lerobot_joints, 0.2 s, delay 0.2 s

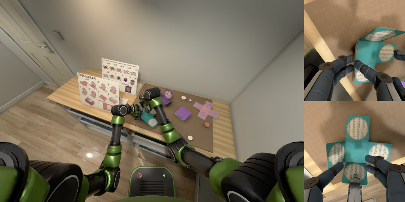R joints -26 22 98 15 -82 160, 568 50 126, -1 1 -100, -65 -76 0, 45, tips 0 -32 146, 12 31 146, -12 31 146. L joints -4 0 117 35 -76 142, 516 101 92, 13 -19 -97, 67 -71 23, 0, tips 0 7 145, 12 -7 147, -12 -7 146. Torso joints 628. Base. Head 0 52. Camera 109 0 807, 62 0 -79, 0 -100 0
{"right_j1.pos": -26.0, "right_j2.pos": 21.8, "right_j3.pos": 97.6, "right_j4.pos": 15.4, "right_j5.pos": -82.1, "right_j6.pos": 160.1, "right_grip.pos": 36, "right_thumb_x.pos": 0.0, "right_thumb_y.pos": -31.8, "right_thumb_z.pos": 145.5, "right_index_x.pos": 11.5, "right_index_y.pos": 30.5, "right_index_z.pos": 146.4, "right_middle_x.pos": -11.5, "right_middle_y.pos": 30.7, "right_middle_z.pos": 146.3, "left_j1.pos": -4.4, "left_j2.pos": -0.3, "left_j3.pos": 117.0, "left_j4.pos": 35.4, "left_j5.pos": -76.0, "left_j6.pos": 142.4, "left_grip.pos": 0, "left_thumb_x.pos": 0.0, "left_thumb_y.pos": 7.1, "left_thumb_z.pos": 145.3, "left_index_x.pos": 11.5, "left_index_y.pos": -6.5, "left_index_z.pos": 147.1, "left_middle_x.pos": -11.5, "left_middle_y.pos": -6.6, "left_middle_z.pos": 146.0, "t1.pos": 627.7, "forward.pos": 0.0, "left.pos": 0.0, "turn_left.pos": 0.0, "pan.pos": -0.1, "tilt.pos": 51.7}

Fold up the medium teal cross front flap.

{"right_j1.pos": -22.3, "right_j2.pos": -9.2, "right_j3.pos": 124.2, "right_j4.pos": 25.0, "right_j5.pos": -56.7, "right_j6.pos": 154.1, "right_grip.pos": 36, "right_thumb_x.pos": 0.0, "right_thumb_y.pos": -31.9, "right_thumb_z.pos": 145.5, "right_index_x.pos": 11.5, "right_index_y.pos": 31.1, "right_index_z.pos": 146.4, "right_middle_x.pos": -11.5, "right_middle_y.pos": 30.6, "right_middle_z.pos": 146.2, "left_j1.pos": 0.5, "left_j2.pos": 1.7, "left_j3.pos": 118.5, "left_j4.pos": 37.4, "left_j5.pos": -81.1, "left_j6.pos": 147.2, "left_grip.pos": 0, "left_thumb_x.pos": 0.0, "left_thumb_y.pos": -2.3, "left_thumb_z.pos": 141.2, "left_index_x.pos": 11.5, "left_index_y.pos": 2.1, "left_index_z.pos": 143.2, "left_middle_x.pos": -11.5, "left_middle_y.pos": 2.8, "left_middle_z.pos": 141.5, "t1.pos": 627.8, "forward.pos": -0.1, "left.pos": 0.0, "turn_left.pos": 0.0, "pan.pos": -0.1, "tilt.pos": 51.7}
